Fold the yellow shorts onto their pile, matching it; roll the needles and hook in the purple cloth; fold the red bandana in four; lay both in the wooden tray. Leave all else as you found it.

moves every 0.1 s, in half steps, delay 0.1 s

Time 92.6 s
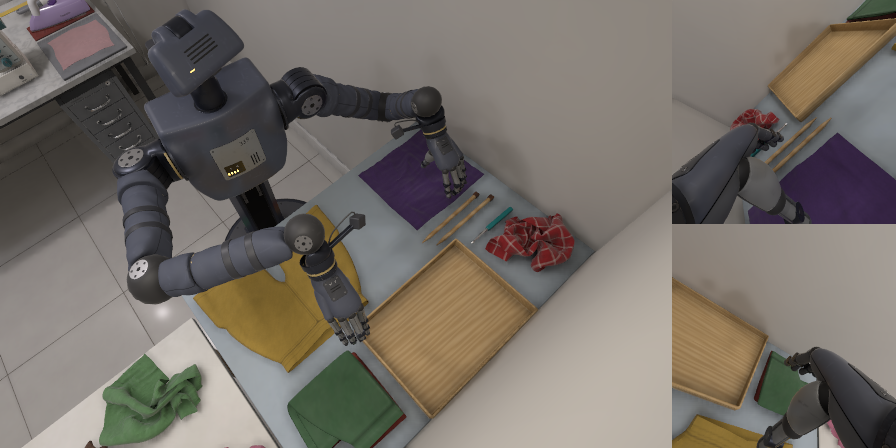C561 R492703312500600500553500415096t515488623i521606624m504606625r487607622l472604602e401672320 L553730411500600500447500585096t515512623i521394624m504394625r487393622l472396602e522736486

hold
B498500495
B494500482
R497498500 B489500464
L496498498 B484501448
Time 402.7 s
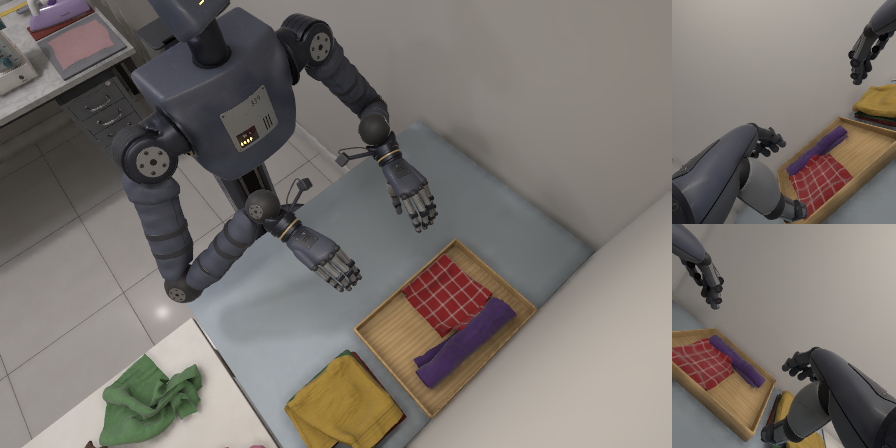C561 R488705335540587470568450447080t515500625i521594626m504594625r487595622l472596607e391722336 L528705367523586456459550576080t515501624i521406626m504406626r487406622l473406607e511723472

done
